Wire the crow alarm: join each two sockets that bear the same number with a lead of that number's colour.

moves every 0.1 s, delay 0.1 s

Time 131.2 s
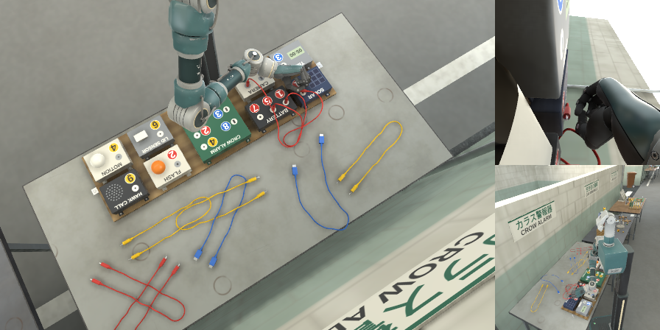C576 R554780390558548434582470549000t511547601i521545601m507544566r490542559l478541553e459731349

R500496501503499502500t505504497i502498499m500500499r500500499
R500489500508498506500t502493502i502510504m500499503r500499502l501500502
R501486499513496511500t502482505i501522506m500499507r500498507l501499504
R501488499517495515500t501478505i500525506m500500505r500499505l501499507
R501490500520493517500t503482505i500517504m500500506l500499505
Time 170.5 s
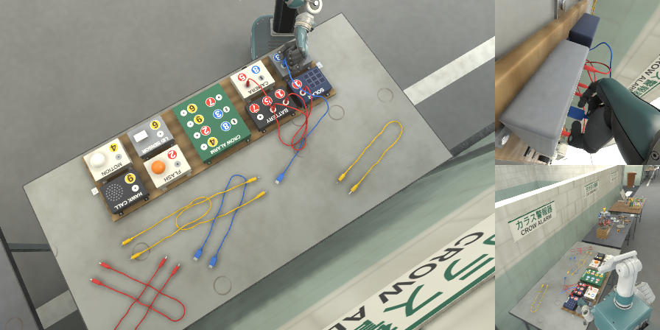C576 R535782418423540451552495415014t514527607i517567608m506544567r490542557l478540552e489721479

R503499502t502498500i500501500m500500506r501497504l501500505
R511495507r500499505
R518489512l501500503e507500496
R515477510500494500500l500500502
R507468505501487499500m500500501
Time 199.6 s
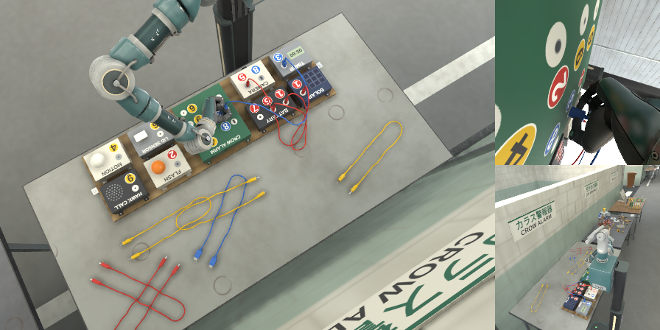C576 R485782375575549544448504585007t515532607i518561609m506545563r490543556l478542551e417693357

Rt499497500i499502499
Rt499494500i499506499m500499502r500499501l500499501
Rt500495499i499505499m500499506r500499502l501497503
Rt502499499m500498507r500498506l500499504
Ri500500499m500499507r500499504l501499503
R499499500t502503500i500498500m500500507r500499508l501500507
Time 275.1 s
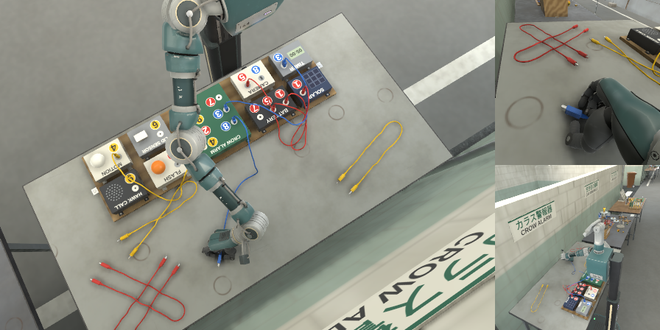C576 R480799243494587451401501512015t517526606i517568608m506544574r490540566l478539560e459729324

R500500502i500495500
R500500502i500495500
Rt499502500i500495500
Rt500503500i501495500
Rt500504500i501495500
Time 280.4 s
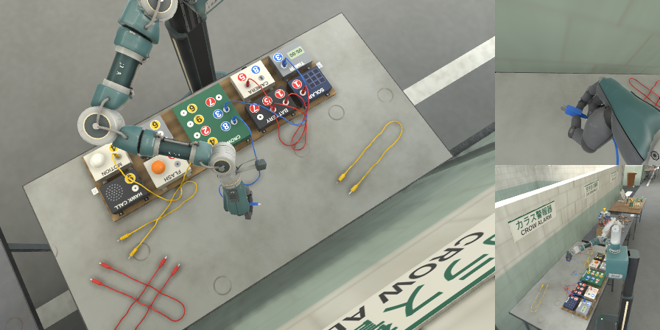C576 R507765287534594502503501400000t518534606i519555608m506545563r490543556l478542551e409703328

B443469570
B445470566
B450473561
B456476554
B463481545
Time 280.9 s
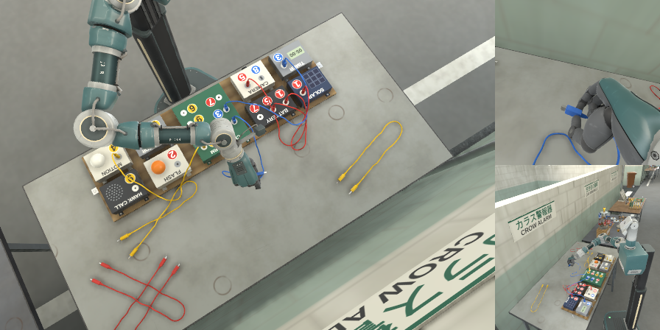C576 R511765310532594510528500404000t518534606i519555608m506545563r490543556l478542551e406704326

B471486534
B481491522
B492496510
hold
hold
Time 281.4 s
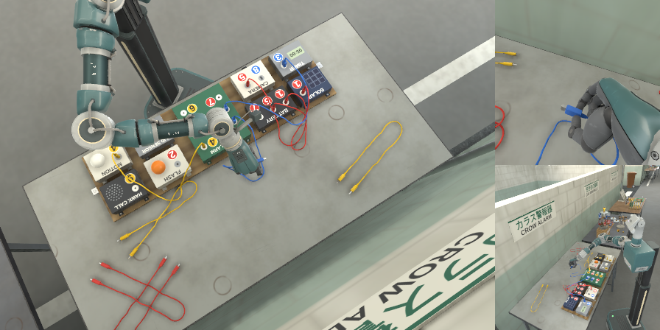C576 R510765319531594513537500407000t518534606i519555608m506545563r490543556l478542551e405704325

hold
hold
hold
hold
hold
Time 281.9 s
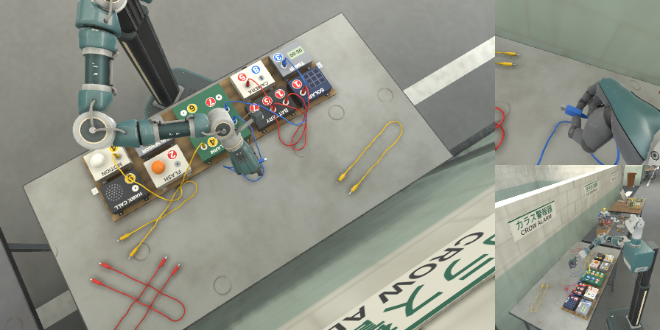C576 R511765319531594513536500407000t518534606i519555608m506545563r490543556l478542551e405703325

hold
R501495513499488503500
R502490525497477505500
R502488530496473506500
R503490532495472507500
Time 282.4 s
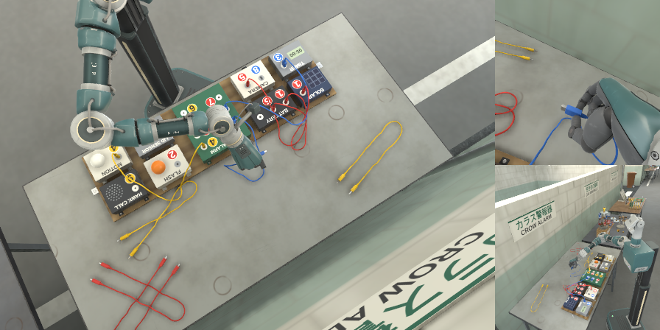C576 R511763325523596516555500417000t518534606i519555608m506545563r490543556l478542551e405702324

R504490533494472507500
R504491535493473506500
R503493536492473506500
R503493537491473506500
R503494538489474505500e516499500
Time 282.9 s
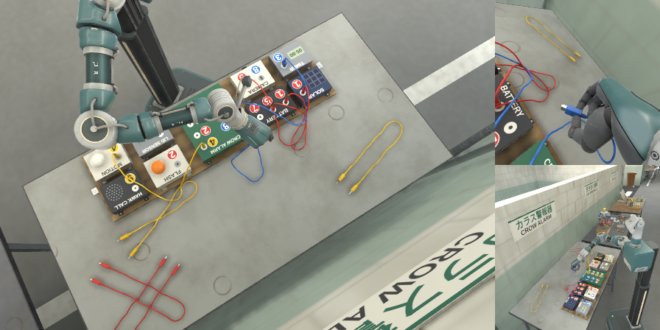C576 R512759343505599510589500454000t518534606i519555608m506545563r490543556l478542551e408701324

R504495540487475504500
R504497541486475504500
R504498543485476503500
R503500544483477501500
R503501545482478499500
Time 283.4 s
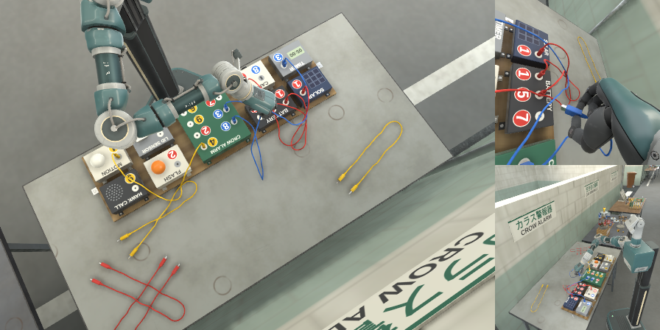C576 R514757363499599484600500499000t518534606i519555608m506545563r490543556l478542551e419703325

R503503546481479498500e530512509
R503506547479481496500e534514513
R503510547478482494500
R502513547478484493500
R501518546477486491500
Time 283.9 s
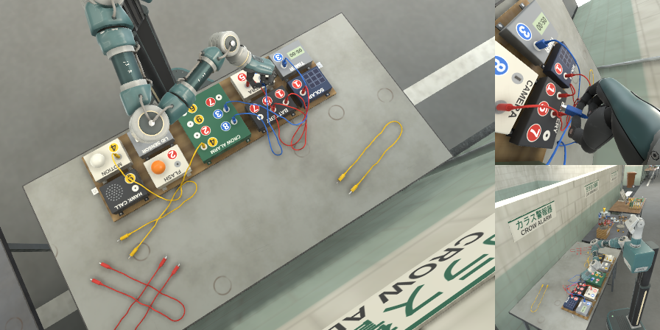C576 R516760386518585451594500535000t518534606i519555608m506545563r490543556l478542551e436711331

R501523542476488489500e531530531
R500528534477491489500i502491494e524528530
R499529525480493489500e516526528
R498526516486495492500e507520520
R498520508492498495500e502513512
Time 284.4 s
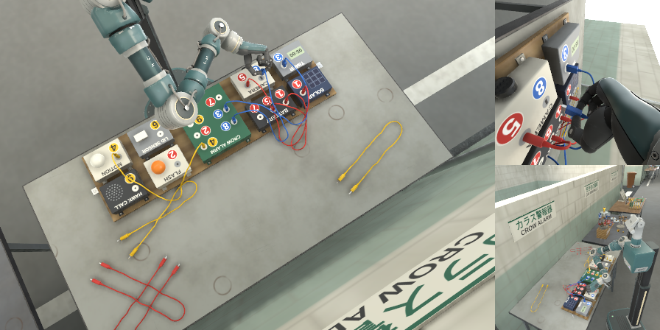C576 R517773403542555428586500551000t518534606i519555608m506545563r490543556l478542551e450726347

R499511503496499497500
R500504501
hold
hold
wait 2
R500501501495496500500t501511495i503489493
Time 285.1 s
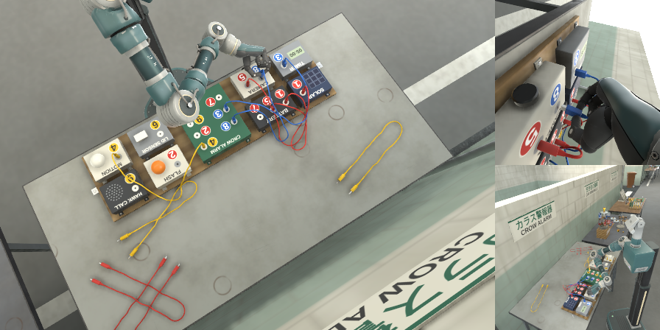C576 R517777404545550426586500552000t518534606i519555608m506545563r490543556l478542551e450730351

R500503501490492499500t501512494i503488492
R500502501492493499500
hold
R500500501499500500500
hold
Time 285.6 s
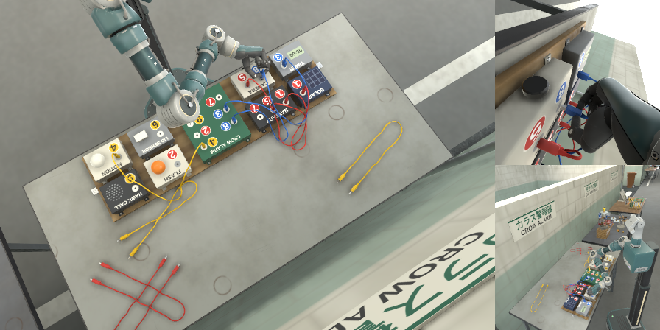C576 R517777404552542425581504559000t518534606i519555608m506545563r490543556l478542551e451729350

hold
hold
R499501502500499500500
R499503502
R499506501
hold
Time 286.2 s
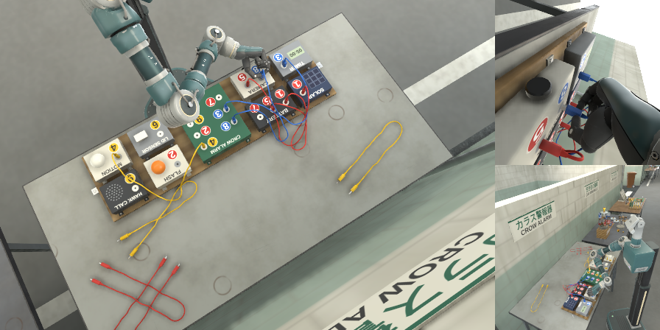C576 R517778404552542426581505559000t518534606i519555608m506545563r490543556l478542551e451729350

hold
Rt502515492i504486490
Rt502517490i504483488
Rt503519488i505481486
Rt503522486i505480484
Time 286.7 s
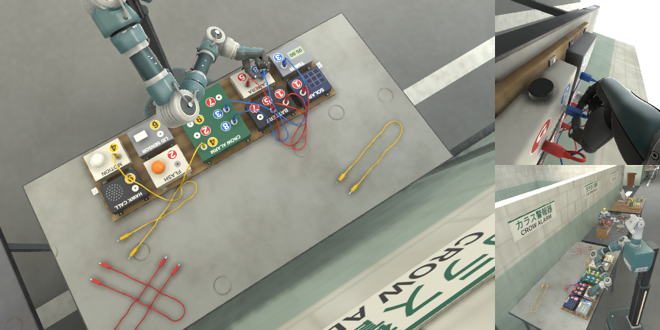C576 R517779404552542426581504559000t518534606i519555608m506545563r490543556l478542551e451729350

Rt503524484i505478482
Rt504525483i506477481
hold
R499501502
hold
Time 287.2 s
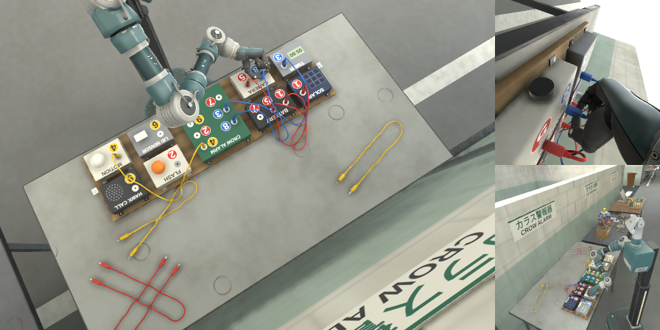C576 R517779404552542425581505559000t518534607i519554608m506545562r490543556l478542551e451729350

hold
hold
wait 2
R499501502499498500500
R499501502498496499500
R498502502497496499500
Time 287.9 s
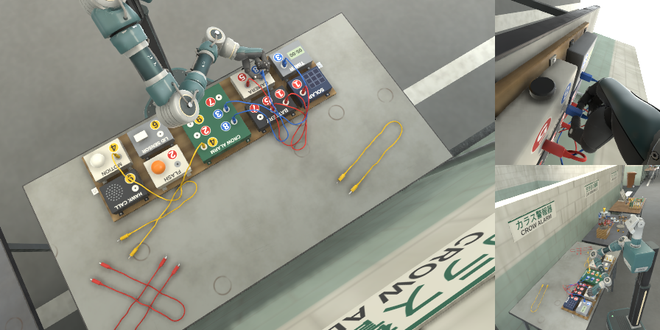C576 R517779404553541426580505560000t518534607i519554608m506545562r490543556l478542551e450729350

R498503502498496499500
R499502502499497499500
hold
hold
R499502503
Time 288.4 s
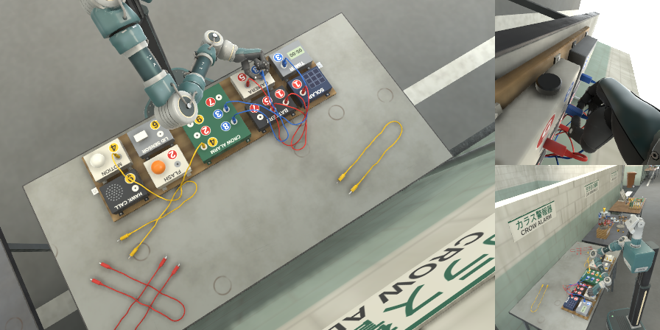C576 R517779404558538428577505564000t518535607i519554608m506545562r490543556l478542551e450728349

R498503503
R498505502
R498507502
R498508503
R498509503e502501502
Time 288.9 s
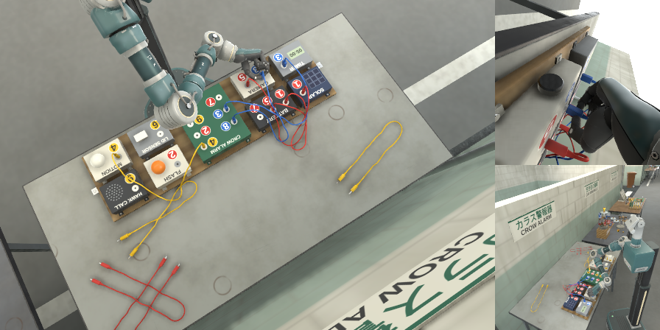C576 R518780403558538428577505564000t518535607i519554608m506545562r490543556l478542551e450728349

R498508502
R497509502t504525482i506478482
R497510502
hold
R498509501
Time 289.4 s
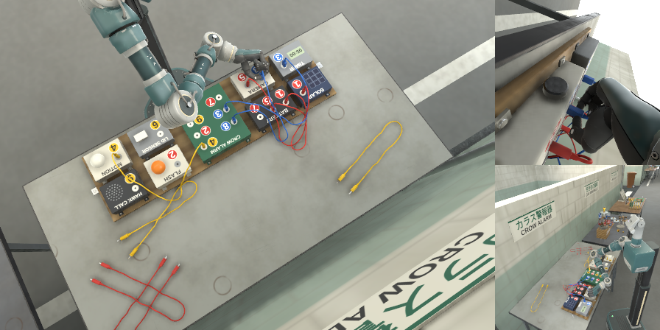C576 R517781404558538428577504564000t516535607i519554608m506545562r490543556l478542551e450729350

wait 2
R498506501
R498504501
R498502501
R498500501t504520488i504482487
Rt501507496i501493496
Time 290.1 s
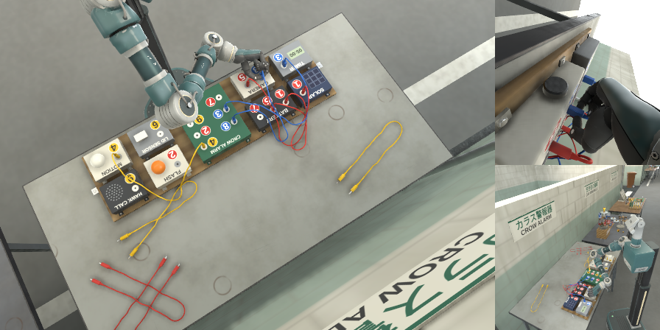C576 R517781404558538428577505564000t516535607i519554608m506545562r490543556l478542551e450729349

R498500501t500499500i500501500
Rt500498500
Rt500497500i500501499
Rt500497500i500501499
Rt500495500i499506499m500500502r500499501l500499501
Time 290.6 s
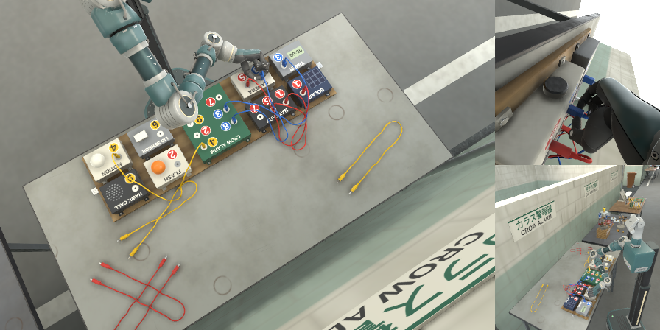C576 R517781404558538428577505564003t516533606i518557609m506545562r490543556l478542551e450729349

Rt500493500i499512499m500499506r500499502l500500503
Rt501496500m500498507r500498506l500499503
R500499502i499505500m500499507r500499504l501498506
R499498503m500500507r500499508l501498506
R493495510t501504499i501495499m500501504r500499505
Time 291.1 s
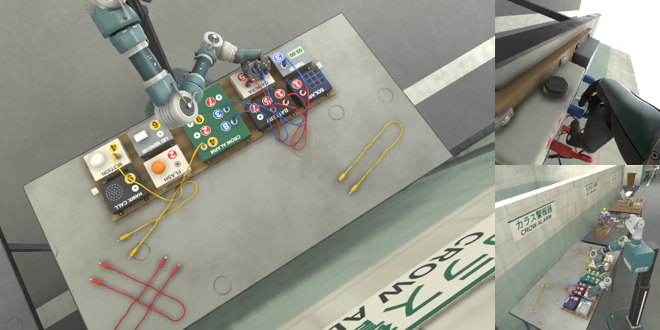C576 R517781404558538428577505564014t517527606i517568608m506543570r490541561l478540556e450729349

R488490516t500502500i500498500m500501503r500499504
R490477514502501502500t501504499i501496499m500501500e505497501
R496466506505503505500t500499500i500501500m500500501e506488494
R501458496511506508500e503481487
R504455490516508511500e500476483
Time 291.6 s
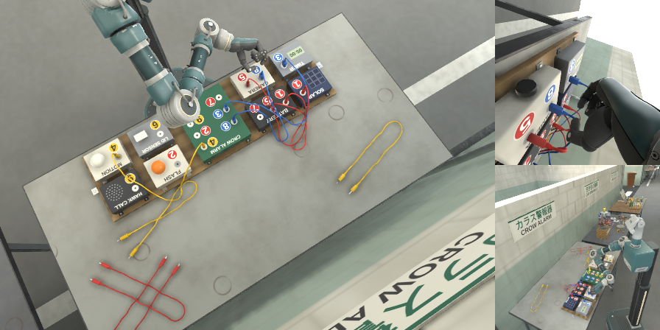C576 R513770408554545429578506562010t518529606i518565607m506544574r490540566l479539559e451727349

R506455485518509512500e497473479
R507458480518509512500e493471478
R508463473518509511500e486469475
R509469470518509510500
R505482480512506506500
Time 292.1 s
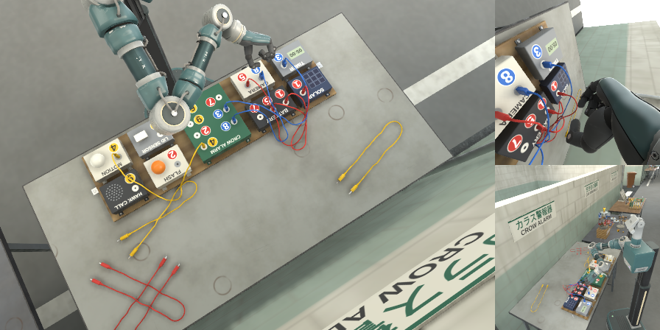C576 R516749397530576442586505551012t517528606i518566607m506544575r490540566l479539559e449713338

hold
R500500502
R500500503
B501500499
B502496495
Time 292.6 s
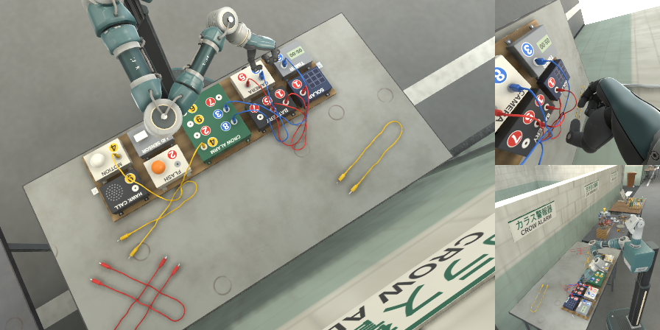C576 R517746394525581447588504548012t517528606i518566607m506544575r490540566l479539559e445709335

B504489486
B507480475
B510471464
B512464455
B514458448
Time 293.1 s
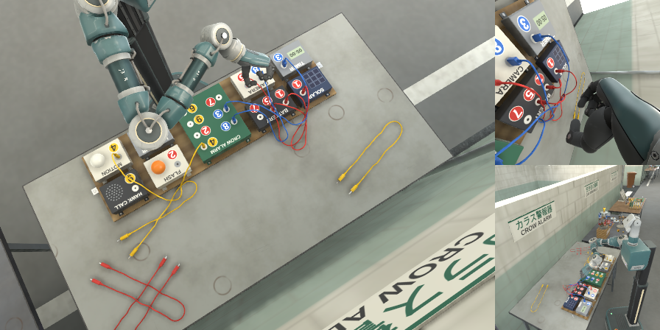C576 R511746375521581444591504540012t517528606i518566607m506544575r490540566l479539559e437709325

B515454442
B516450438
B516448435
B516447434
B516448435
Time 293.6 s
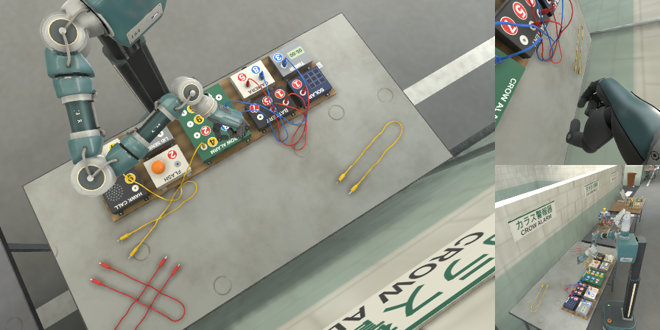C576 R488746328508581441598504519012t517528606i518566607m506544575r490540566l479539559e405709296

B516450437
B515453441
B514458447
B512464454
B510470462
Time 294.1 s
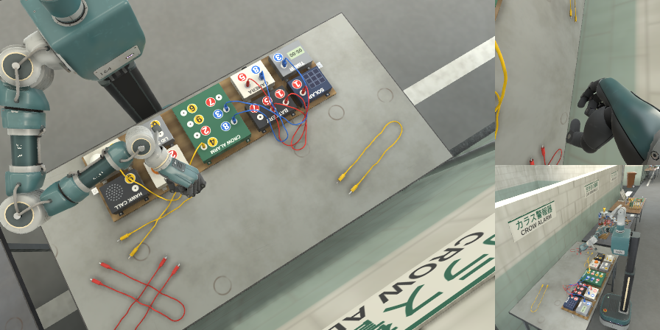C576 R455746288495581441600504497012t517528606i518566607m506544575r490540566l479539559e367709275

B508478472
B505486482
hold
hold
hold
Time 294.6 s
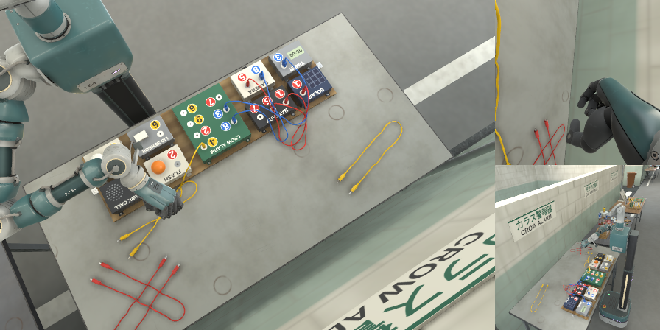C576 R442746276491581442599504489012t517528606i518566607m506544575r490540566l479539559e350709269

hold
hold
hold
hold
hold
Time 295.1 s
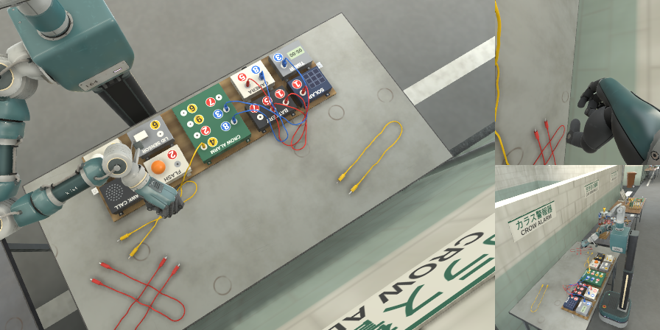C576 R442746277490581442599504489012t517528606i518566607m506544575r490540566l479539559e349709269

hold
R493496482509504498500
R485493463518508497500
R480497453522510495500
R482507455522510494500
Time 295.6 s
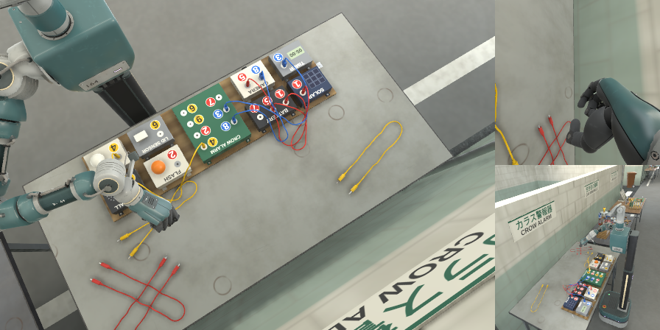C576 R438745267489590457598504483012t517528606i518566607m506544575r490540566l479539559e342705269

R484518458522509493500
R486526462521509492500
R486533467521510492500
R488538472521510492500
R489542477520509491500
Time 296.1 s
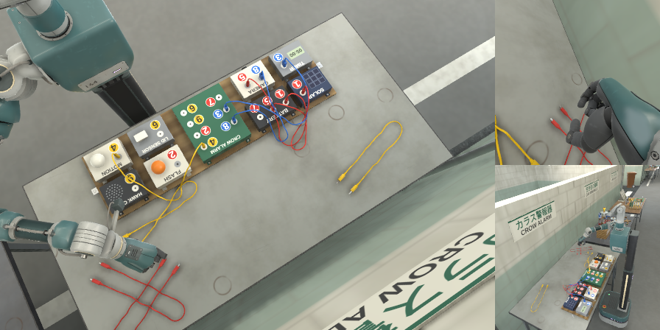C576 R431759247497600498594502467012t517528606i518566607m506544575r490540566l479539559e329704273

R491544482520509490500
R493546487520509489500
R495546490519509489500
R497542495516508490500e511525508
R498535498513507492500
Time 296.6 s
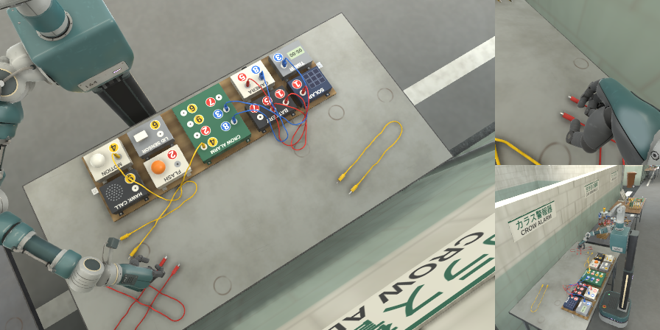C576 R428783239517593534588501452012t517528606i518566607m506544575r490540566l479539559e330715277

R499526500508505494500
R499519502504503497500
R500509502501501499500
R501503502
R501499501500500500500
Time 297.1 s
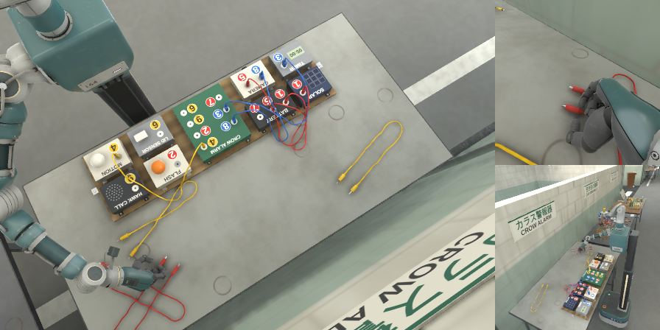C576 R427793239527587542585500447012t517528606i518566607m506544575r490540566l479539559e334724280

hold
hold
R503499501
R505499500
R506500500
R506500500
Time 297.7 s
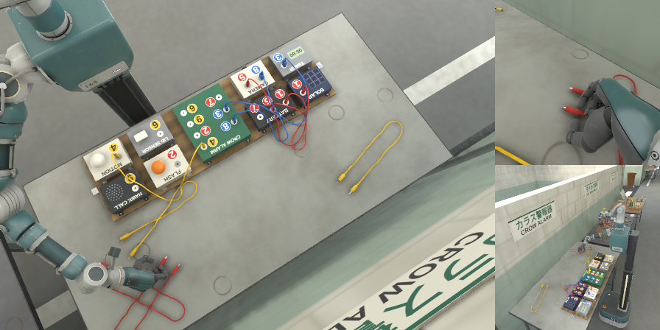C576 R428793239527587542585500447012t517528606i518566607m506544575r490540566l479539559e336724280

R506500501
R506499501
R506499500
R504501500
R502503501
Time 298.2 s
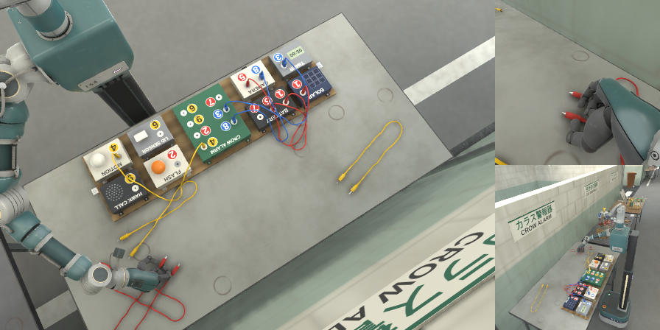C576 R432793238526587542585500447012t517528606i518566607m506544575r490540566l479539559e339724280

R501504502
R500504502
R500504502
R500504501
R501504501
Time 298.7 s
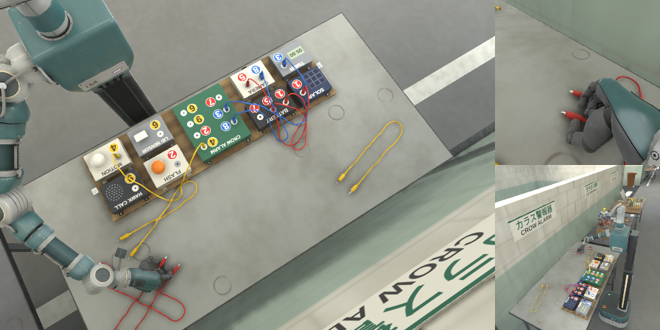C576 R432796238526587542585500447012t517528606i518566607m506544575r490540566l479539559e340726280

R500504501
R500504502
R500504502
R501504501
R500499502i500500501
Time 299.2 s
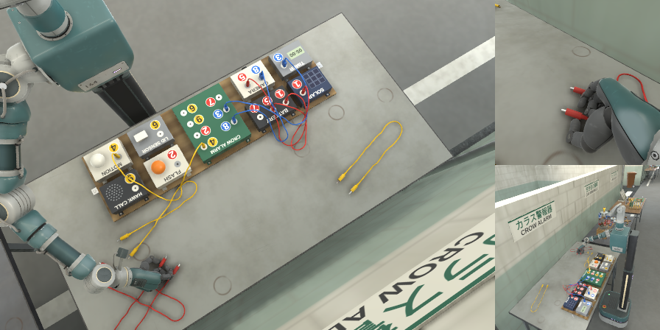C576 R432798238527587542585500447012t518528606i518566607m506544575r490540566l479539559e341727281

R500499502
hold
Ri499500500
hold
hold
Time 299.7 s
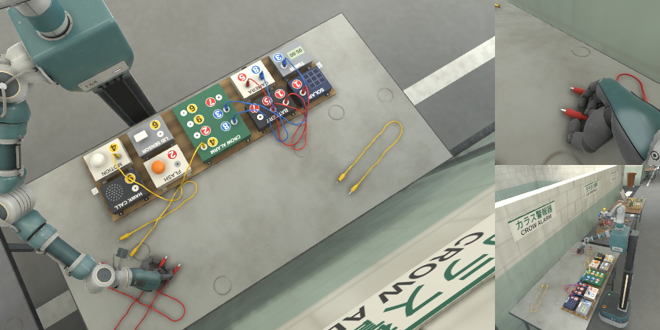C576 R432798238527587542585500447012t518528606i518565608m506544575r490540566l479539559e341727281

hold
Rt500502500i500497500
Rt500505500i501495500
hold
Ri501495500
